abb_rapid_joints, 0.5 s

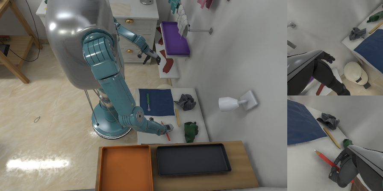R joints 18 39 -62 44 27 1 38, 374 -403 12, 0 0 -100, 100 7 0, 0, tips 18 35 106, 19 56 108, 7 44 65. L joints 14 26 -52 105 -2 -65 49, 384 102 193, 0 0 -100, -98 18 0, 96, tips 15 12 123, 21 -106 124, 4 -106 125. Torso joints 476. Base. Camera 58 -667 1079, 19 48 -86, 97 -24 8
T_ROB_R: MoveAbsJ [18.4,38.7,-61.7,44.4,26.8,1.0,38.2], vmax, fine, tool0;
T_ROB_R: g_MoveTo 0.5;
T_ROB_R: Set_thumb [17.7,34.8,105.8];
T_ROB_R: Set_index [18.5,56.5,107.6];
T_ROB_R: Set_middle [6.8,44.0,64.7];
T_ROB_L: MoveAbsJ [13.9,26.0,-52.3,105.4,-1.6,-65.3,48.8], vmax, fine, tool0;
T_ROB_L: g_MoveTo 96.0;
T_ROB_L: Set_thumb [15.2,12.0,123.1];
T_ROB_L: Set_index [21.2,-105.6,124.2];
T_ROB_L: Set_middle [4.1,-106.2,125.3];
Set_torso [476.0];
Set_base [0.0,0.0,0.0];

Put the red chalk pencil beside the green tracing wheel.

T_ROB_R: MoveAbsJ [17.0,40.3,-59.4,48.3,26.4,-1.1,37.6], vmax, fine, tool0;
T_ROB_R: g_MoveTo 0.0;
T_ROB_R: Set_thumb [17.9,36.8,104.7];
T_ROB_R: Set_index [19.5,52.5,105.6];
T_ROB_R: Set_middle [6.8,44.1,64.6];
T_ROB_L: Set_middle [4.1,-106.1,125.3];
Set_base [0.1,-0.3,0.0];
